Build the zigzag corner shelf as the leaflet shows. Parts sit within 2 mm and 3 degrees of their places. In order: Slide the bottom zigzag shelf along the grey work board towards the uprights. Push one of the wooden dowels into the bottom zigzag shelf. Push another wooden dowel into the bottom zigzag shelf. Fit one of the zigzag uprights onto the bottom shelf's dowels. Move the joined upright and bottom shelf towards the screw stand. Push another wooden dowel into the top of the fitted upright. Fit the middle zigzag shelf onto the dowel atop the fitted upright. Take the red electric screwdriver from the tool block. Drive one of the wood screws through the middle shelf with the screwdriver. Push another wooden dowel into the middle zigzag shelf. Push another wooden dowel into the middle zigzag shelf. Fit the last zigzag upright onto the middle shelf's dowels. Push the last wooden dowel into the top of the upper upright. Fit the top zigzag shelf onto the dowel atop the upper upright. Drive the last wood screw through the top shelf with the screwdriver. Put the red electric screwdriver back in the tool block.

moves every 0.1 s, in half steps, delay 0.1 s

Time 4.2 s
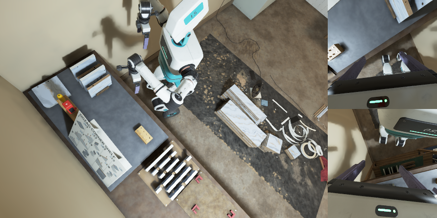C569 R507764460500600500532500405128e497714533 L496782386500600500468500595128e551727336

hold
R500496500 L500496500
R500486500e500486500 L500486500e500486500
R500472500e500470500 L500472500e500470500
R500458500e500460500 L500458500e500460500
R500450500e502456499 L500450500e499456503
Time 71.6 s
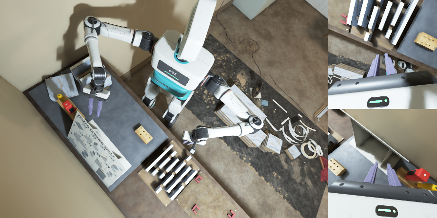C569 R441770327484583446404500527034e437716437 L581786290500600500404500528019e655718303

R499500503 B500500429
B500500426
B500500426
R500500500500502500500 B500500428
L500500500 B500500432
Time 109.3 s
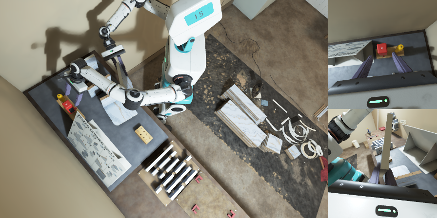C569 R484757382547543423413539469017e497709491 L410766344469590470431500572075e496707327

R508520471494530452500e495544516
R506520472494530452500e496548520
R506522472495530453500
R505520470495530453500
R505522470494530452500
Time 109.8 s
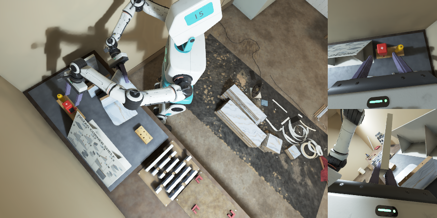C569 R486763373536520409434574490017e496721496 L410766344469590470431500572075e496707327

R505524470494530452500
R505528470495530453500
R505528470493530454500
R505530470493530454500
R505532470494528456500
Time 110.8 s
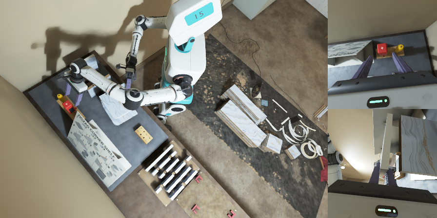C569 R488781359494501400502600501017e506766500 L410766344469590470431500572075e496707327

R500496500
hold
R500498500496500502500
hold
hold
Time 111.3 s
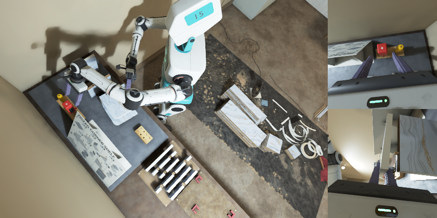C569 R487781359494500400501600500017e506767499 L410766344469590470431500572075e496707327

hold
hold
R500508500499500503500
R498518501
R498520501
R500514500
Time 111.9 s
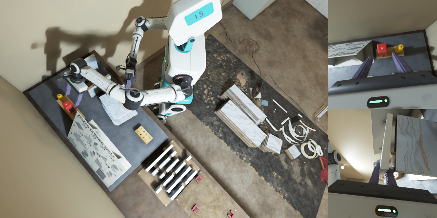C569 R487784359494500400500600500017e507768499 L410766344469590470431500572075e496707327

R502512499
R500512500
hold
R500508500
hold
hold
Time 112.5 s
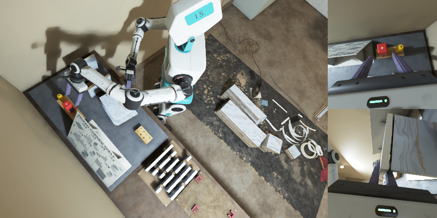C569 R487786359494500400499600500017e507769498 L410766344469590470431500572075e496707327

R500516500
R500526500
R500534500e499504494
R500538500e499504494
R500538500e504512494
Re508516494
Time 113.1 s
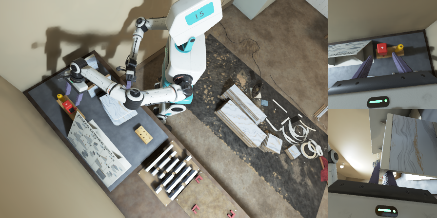C569 R487787359494500400499600500017e506768498 L411766345469590470431500572075e496707327

hold
hold
hold
hold
R498520501
R498506501
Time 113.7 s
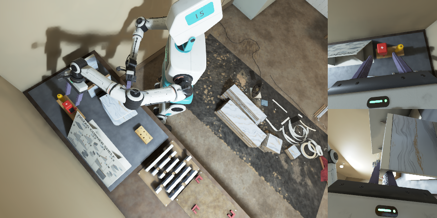C569 R487787359494500400498600500017e506768498 L411766345469590470431500572075e496707327

R500504500
R500504500
hold
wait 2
R500516500
R500526500
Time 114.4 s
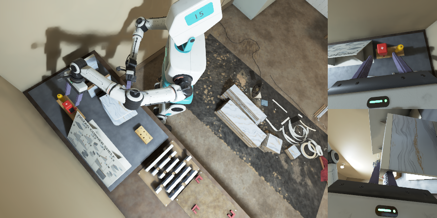C569 R487786359494500400500600500017e507768498 L410766344469590470431500572075e496707327

R500538500
R500546500
R499548503
R499548503
hold
hold
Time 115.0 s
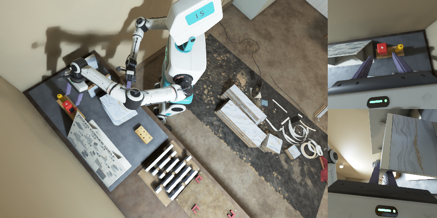C569 R487787359494500400498600500017e506768498 L411766345469590470431500572075e496707327

R498526501
R498508501
R498504501
R500504500
hold
hold
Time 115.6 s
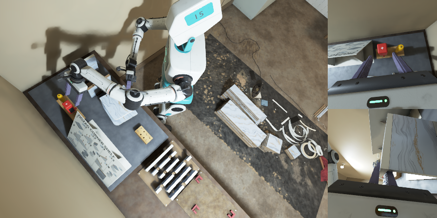C569 R487787359494500400499600500017e507769498 L411766344469590470431500572075e496707327

hold
R500512500
R500520500
R498528501
R498536501
R498544501
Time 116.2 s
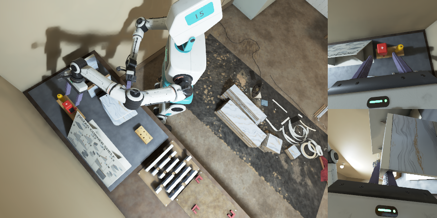C569 R487787359494500400499600500017e507769498 L411766345469590470431500572075e496707327

R498552501
hold
R499552503
hold
hold
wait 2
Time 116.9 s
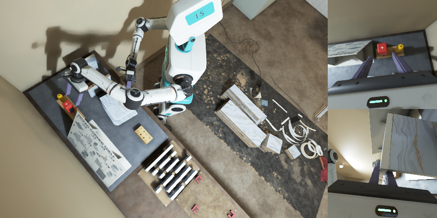C569 R488787359494500400498600500017e507768497 L411766345469590470431500572075e496707327

R498528501
R496508502498500496500
R498502501
hold
hold
hold
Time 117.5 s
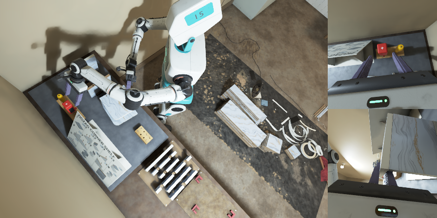C569 R487786359494500400499600500017e507769498 L411766344469590470431500572075e496707327

hold
R500500500498500501500
hold
hold
hold
R500498500
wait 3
R500500500498500501523
R500500500500500500500
hold
hold
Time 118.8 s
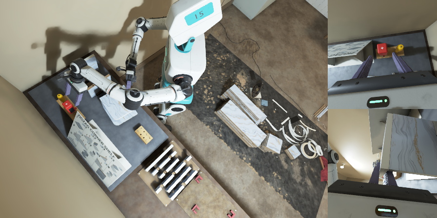C569 R487786359494500400500600500017e507769498 L410766344469590470431500572075e496707327

hold
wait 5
R500502500
hold
R502502499502500499500
hold
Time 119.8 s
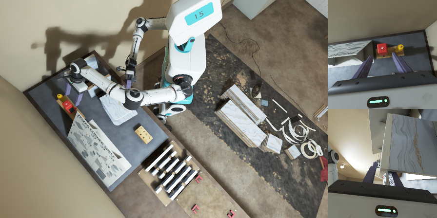C569 R487787359494500400500600500040e507769498 L410766344469590470431500572075e496707327

hold
R501500506 L500498500
R511502526 L500492500
R522504549 L498486501
R529494568 L498496501
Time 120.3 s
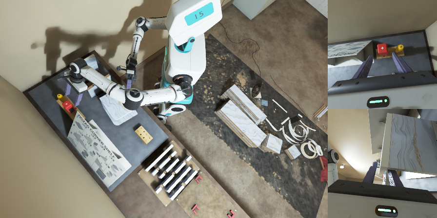C569 R489787361494501400500600501040e508769500 L410766344469590470431500572075e496707327

R531476576 L500510500
R521444570 L500512500
R510412560
R503396555
R501394551
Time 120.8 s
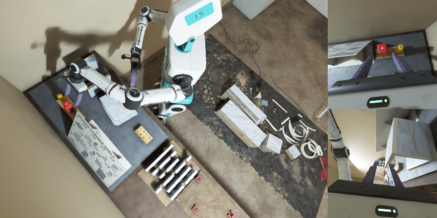C569 R495776380493501400500600501040e514760519 L410766344469590470431500572075e496707327

R500400549
R502410544
R502428535e517424530
R501450524
R499476512
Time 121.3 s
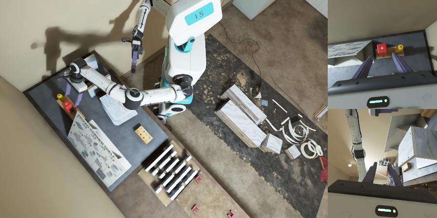C569 R495751393494501400500600501040e518736531 L410766345469590470431500572075e496707327

R499494503
hold
hold
L493526495498504501500
R500500500 L483552488496506502500
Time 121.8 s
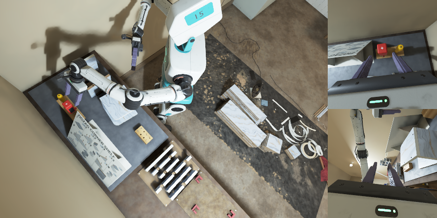C569 R495747394494501400500600501040e519733533 L410766344469590470431500572075e496707327

L477570480
L473574478
L472576476
L472574476
L478562478
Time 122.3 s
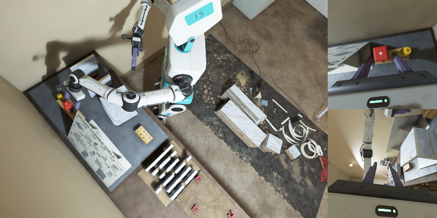C569 R495747394494501400500600501040e519733533 L403786339468590469432501574075e493717328

L483546484
L491524491
hold
hold
L500498500500500500460
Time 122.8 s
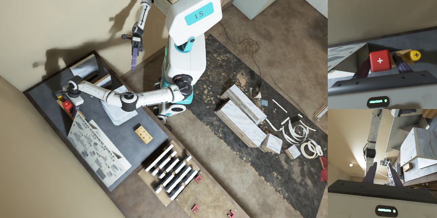C569 R495747394494501400500600501040e519733533 L400794336468589469433501574075e492723330

L500500500500500500460
L500500500500500500460
L500500500
L500500500500500500460
L500500500500500500460
L500500500500500500490
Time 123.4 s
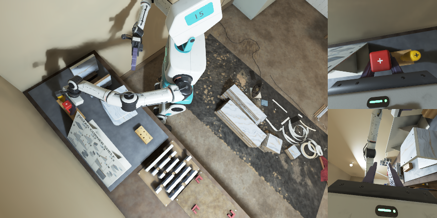C569 R495747394494501400500600501040e519733533 L400794336468589469433501574042e492723330

L500500500500500500490
L500500500500500500490
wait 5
R501492520 L500476500
R501482542 L500448500
R503472564 L501424502
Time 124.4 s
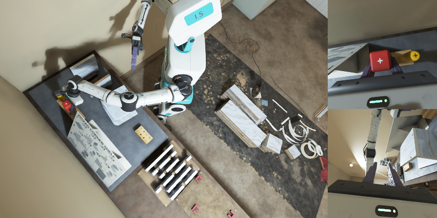C569 R495746397494501400500600501040e520732534 L400792336468590469433501574042e492722330

R503470574 L501418502
R503470574 L504418503
R504472567 L513422505
R503478552 L546444515
R503486537 L580470525500498500500
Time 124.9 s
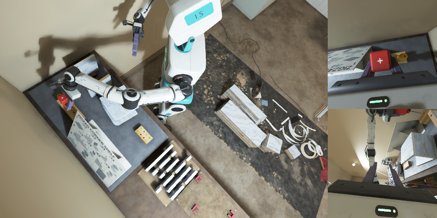C569 R496739416494501400500600501040e538721544 L403771337467589469433501574042e494713330

R500492518 L598492527
R500498504 L602502530502498499500e539476443
L597506530e534480456
Re497496499 L588504528503496496500e527486469
L569504522e517492480
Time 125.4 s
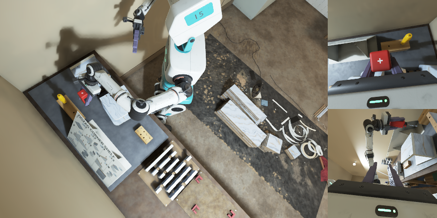C569 R496738419494501400500600501040e543720546 L428769344467589469432500573042e504705314

L547504514e512494488
L524502508
hold
hold
hold
